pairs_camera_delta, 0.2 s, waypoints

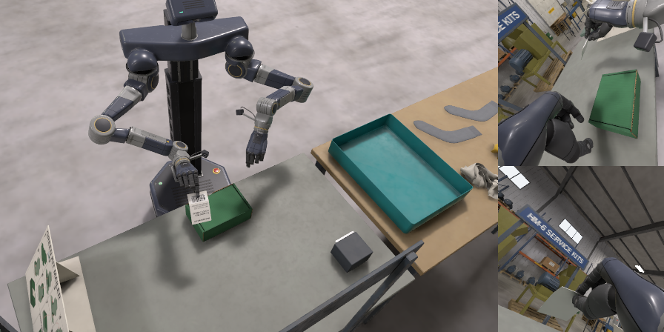R -193 106 1501, 26 95 -19, 23 -25 -94, 0, tips 16 40 124, 17 50 125, 6 45 63, -10 43 56, -22 42 51. L 5 -20 1677, -11 69 72, 25 -68 69, 18, tips 15 -24 124, 15 -69 125, 7 -44 75, -10 -40 66, -21 -39 60. Base. Camera 1528, 9 -63 -77

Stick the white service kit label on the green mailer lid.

R: position x=+2 y=+0 z=+0 rotation rx=+0.1 ry=+0.0 rz=+0.0 thumb thumb_x=+3 thumb_y=+12 thumb_z=-4 index index_x=+1 index_y=-7 index_z=-2 middle middle_x=+0 middle_y=+0 middle_z=+0 ring ring_x=+0 ring_y=+0 ring_z=+0 little little_x=+1 little_y=-1 little_z=+0 | L: position x=+2 y=+0 z=+0 rotation rx=+0.0 ry=-0.2 rz=+0.1 grip=+1 thumb thumb_x=+0 thumb_y=+0 thumb_z=+0 index index_x=+0 index_y=+0 index_z=+0 middle middle_x=+0 middle_y=+0 middle_z=+0 ring ring_x=+0 ring_y=+0 ring_z=+0 little little_x=+1 little_y=+0 little_z=+0 | base forward=-27 left=-15 turn_left=-4.2
